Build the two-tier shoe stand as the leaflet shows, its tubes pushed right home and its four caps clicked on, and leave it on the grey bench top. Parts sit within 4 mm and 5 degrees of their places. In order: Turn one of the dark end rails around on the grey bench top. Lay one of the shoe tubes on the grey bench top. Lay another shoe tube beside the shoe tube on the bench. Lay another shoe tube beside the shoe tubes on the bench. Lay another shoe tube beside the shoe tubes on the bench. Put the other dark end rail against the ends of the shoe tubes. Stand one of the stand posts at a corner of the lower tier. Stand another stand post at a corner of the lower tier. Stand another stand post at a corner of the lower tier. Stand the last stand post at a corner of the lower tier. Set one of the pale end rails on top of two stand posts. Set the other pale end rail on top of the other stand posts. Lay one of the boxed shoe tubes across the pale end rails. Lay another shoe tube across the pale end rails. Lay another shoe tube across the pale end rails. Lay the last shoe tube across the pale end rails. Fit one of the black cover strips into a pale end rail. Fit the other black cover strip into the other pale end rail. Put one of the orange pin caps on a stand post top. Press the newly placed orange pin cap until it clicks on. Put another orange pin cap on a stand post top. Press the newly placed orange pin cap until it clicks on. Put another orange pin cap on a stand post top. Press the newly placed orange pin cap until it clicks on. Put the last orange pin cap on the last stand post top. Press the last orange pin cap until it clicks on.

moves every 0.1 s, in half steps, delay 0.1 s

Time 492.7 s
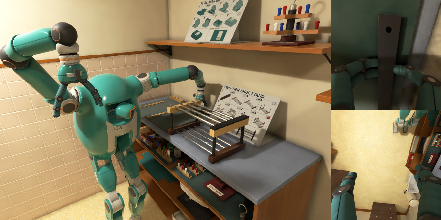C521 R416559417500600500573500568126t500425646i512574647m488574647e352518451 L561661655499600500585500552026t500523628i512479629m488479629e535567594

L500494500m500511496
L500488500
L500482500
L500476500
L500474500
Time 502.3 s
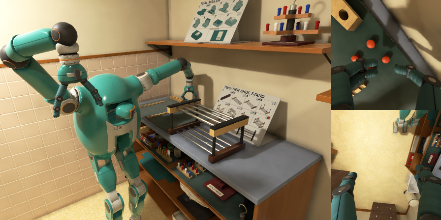C521 R416559417500600500573500568126t500425646i512574647m488574647e352518451 L541649687499600501598501478031t500525629i512476631m488477630e520558623

hold
hold
L502516500500500498500e486496515
L504534497e478500528
L504542497e477506530
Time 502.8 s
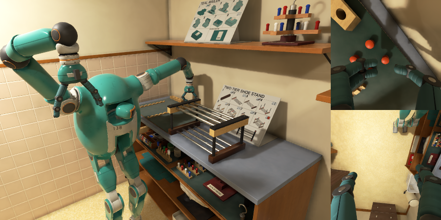C521 R416559417500600500573500568126t500425646i512574647m488574647e352518451 L542651687500600501598500478031t500525629i512476631m488477630e519557624

L502540500
L502538500
L500532500
L500518500
hold
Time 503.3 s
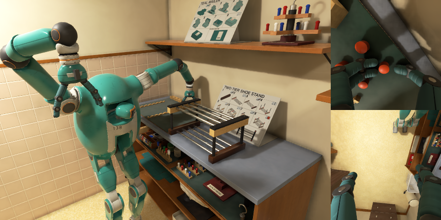C521 R416559416500600500573500568126t500425646i512574647m488574647e352518451 L542660686500600501598500478031t500525629i512476630m488476630e513560631

hold
L500508500m500499501
Lt500496501i500503501m500503501
L500504500t500495501i500504501m500504501
L500500500
L500500500i500505500m500505500
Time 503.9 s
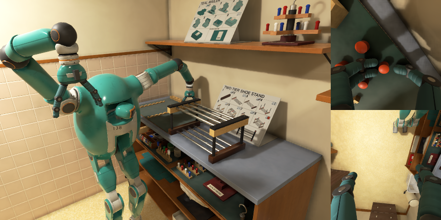C521 R416559416500600500573500568126t500425646i512574647m488574647e352518451 L542660686500600501598500478028t500523629i512477630m488477630e513560631

Lt500497500i500505500m500505500
Li500505500m500505500
Lt500497500i500505500m500505500
Lt500497500i500505500m500505500
Lt500496500i500505500m500505500
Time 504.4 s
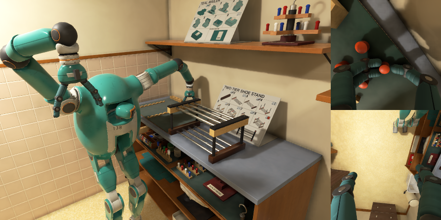C521 R416559417500600500573500568126t500425646i512574647m488574647e352518451 L542660686500600501598500478017t500519630i512484630m488484630e513560631

Lt500496500i500505500m500505500
Lt500501500i500501500m500501500
L498498500t500498498i500501499m500501499
L497478496t500496497i500503498m500503498
L498454488t500493496i500504497m500504497e529474458
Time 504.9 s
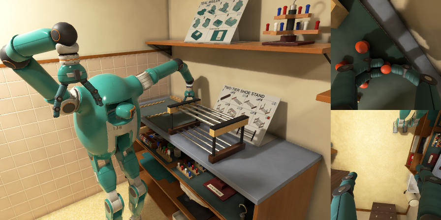C521 R416559417500600500573500568126t500425646i512574647m488574647e352518451 L542660686500600501598500478013t500518630i512488631m488488631e513560631

L491436461500504502500e543456430
L485428436500508500500t500494498i500506498m500505498
L481424424500508500500i500506497
L478426421500508500500
L478428419500510500500
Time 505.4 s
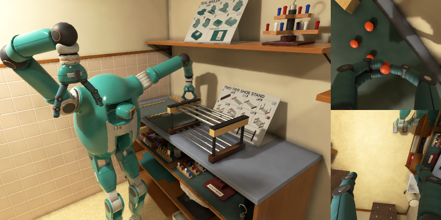C521 R416559417500600500573500568126t500425646i512574647m488574647e352518451 L539644674500600501596500474010t500516629i512488631m488489630e524548611

L478430419500510500500
L478430419498508502500
L478430419498508502500
L477432417498508502500
L479434416498510500500
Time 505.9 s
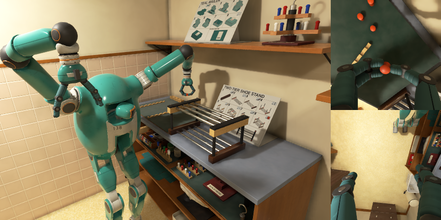C521 R416559417500600500573500568126t500425646i512574647m488574647e352518451 L533624652500600501594500466010t500515629i512488631m488489630e525533585

L480442410498510500500
L482450406500510502500
L483462399500510502500
L486474395498512502500
L489488392498512500500
